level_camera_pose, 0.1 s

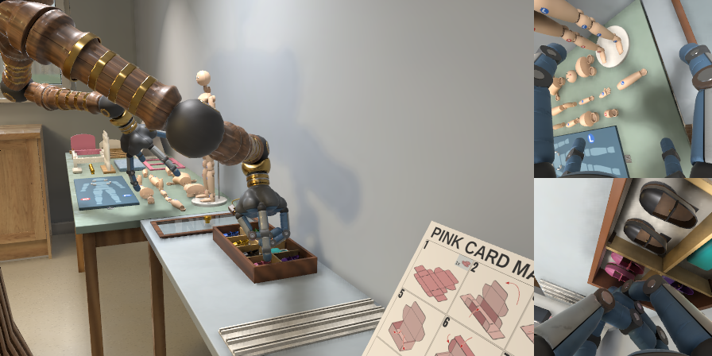R 1 450 1185, 12 89 -45, 99 -11 6, 0, tips 0 35 114, -9 -1 159, 0 -8 137, -19 0 178. L -385 319 1734, 38 78 49, 70 10 -70, 195, tips 0 110 179, 110 0 179, 0 -110 179, -110 0 179. Base. Camera 500, 0 21 98, 100 0 0
R500612546512589455599489506000t500500500i500500500m500500500r500500500 L404580683538578549570510430195t500500500i500500500m500500500r500500500 B500500500

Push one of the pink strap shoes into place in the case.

Rt500499508i489501488m500492491
